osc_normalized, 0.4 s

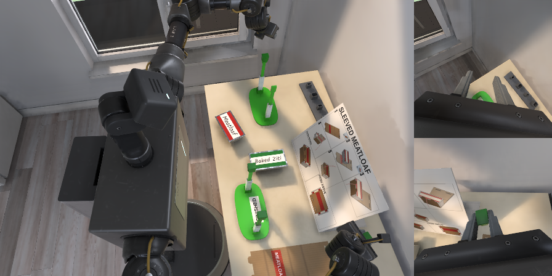R 687 -129 216, 62 27 -74, 39 -92 -1, 22. L 464 714 313, 37 49 -79, 80 -60 0, 46. Camera 248 -298 1183, -5 49 -87, 100 0 -6

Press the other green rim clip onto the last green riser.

[-0.014, -0.015, 0.188, -0.002, 0.007, -0.460, 1.00, 0.000, 0.000, 0.000, 0.000, 0.000, 0.000, 0.16]
